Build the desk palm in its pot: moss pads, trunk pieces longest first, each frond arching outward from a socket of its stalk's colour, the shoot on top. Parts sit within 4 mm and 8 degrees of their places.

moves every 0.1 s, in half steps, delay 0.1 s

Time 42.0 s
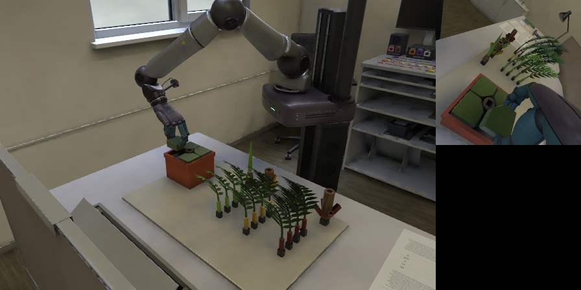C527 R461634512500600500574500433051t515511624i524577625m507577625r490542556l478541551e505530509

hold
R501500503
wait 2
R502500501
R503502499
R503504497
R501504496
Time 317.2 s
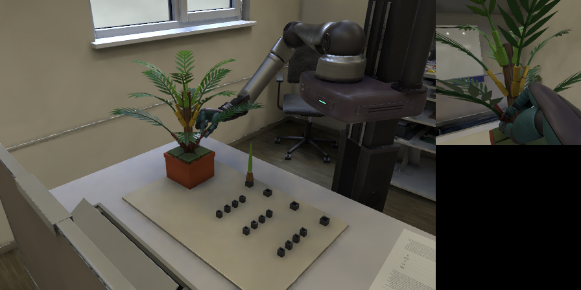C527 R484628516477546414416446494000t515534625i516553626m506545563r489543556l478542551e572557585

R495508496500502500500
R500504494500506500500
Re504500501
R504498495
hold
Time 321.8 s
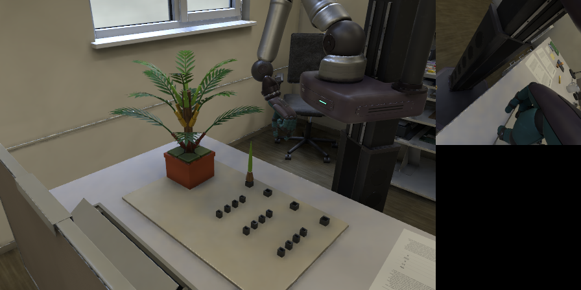C527 R554633520485599493587510451014t515527624i515567626m507543574r490540566l478539559e559500566

R499490449525450502500
R495492444528448503500
R488494439533448502500
R485498436536448499500
R478502436536452499500
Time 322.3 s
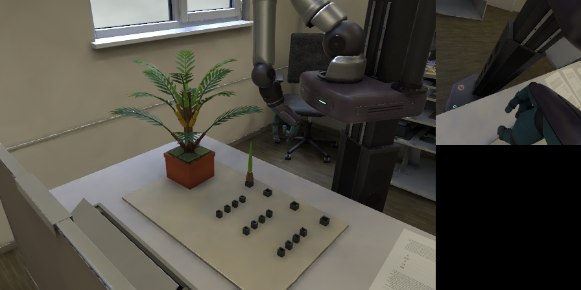C527 R552631509483598510598517493014t515527624i515567626m507543574r490540566l478539559e530494534

R478506445534458498500e423520335
R477510455532466500500
R475512459532470500500
R469518461534470500500
R455528456540468500500
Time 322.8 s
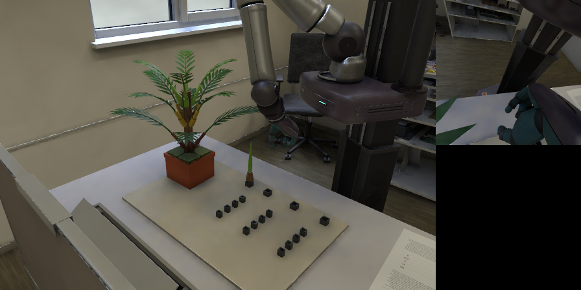C527 R547633499479594529596514523014t515527624i515567626m507543574r490540566l478539559e516500503

R444536457544466499500
R434544462548468501500
R433546472544472501500
R440542485535478501500
R451534497527482502500
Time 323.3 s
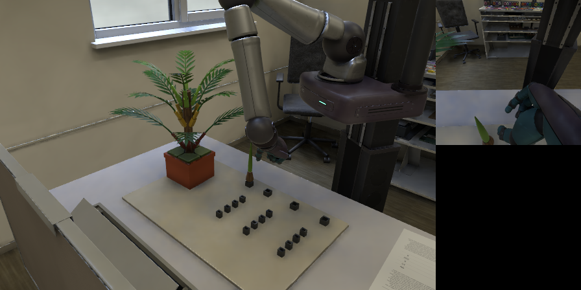C527 R533641492471581551589503546014t515527624i515567626m507543574r490540566l478539559e510519477

R466524502516488501500
R480514504
R491506501504498501500
R497502503
hold
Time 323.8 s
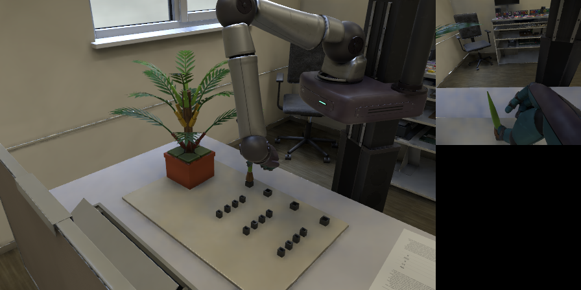C527 R528644493468576556586499551014t515527624i515567626m507543574r490540566l478539559e510524472

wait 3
R501498504
R500498506
hold
R501500504
hold
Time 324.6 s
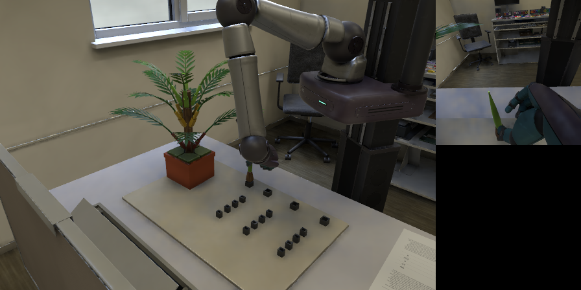C527 R528644493468576556586499551014t515527624i515567626m507543574r490540566l478539559e510524472

hold
R497512510
R493526517500498500500
R488534524
R488534524
R492522518
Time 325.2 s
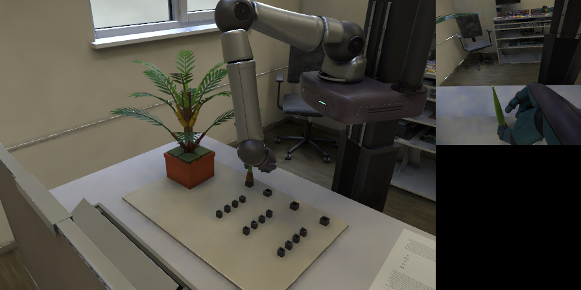C527 R526648496467576556586499551014t515527624i515567626m507543574r490540566l478539559e509527472

hold
hold
Rt500505500i500494500
hold
Rt500505500i500493500
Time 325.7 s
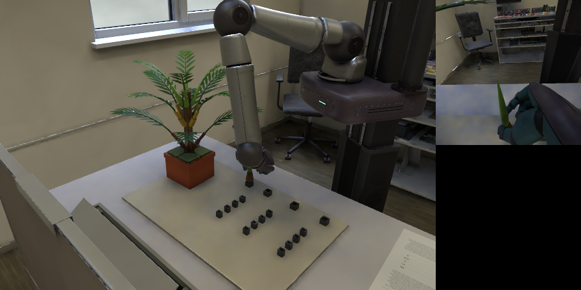C527 R526651497467576556586499552009t515530624i515563626m507543574r490540566l478539559e508530473

Rt500504500i501493500
Rt500504500i501493500
Rt500504500
Rt501504499i501495498
Rt501508497i502491496m500500498r500501498l501501498
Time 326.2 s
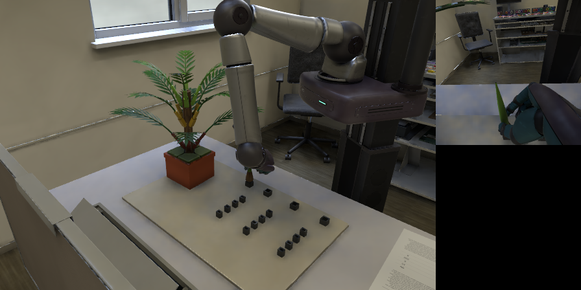C527 R526651497467576556586499552004t515532625i516558627m507543574r490540566l478539559e508530473

Rt501512496i502488495m500500497r500500497
Rm500500497l501501497
Rt501512496m500500497r500500497
Rm500500497r500500497l500500498
Rm500500497r500500497l500500498
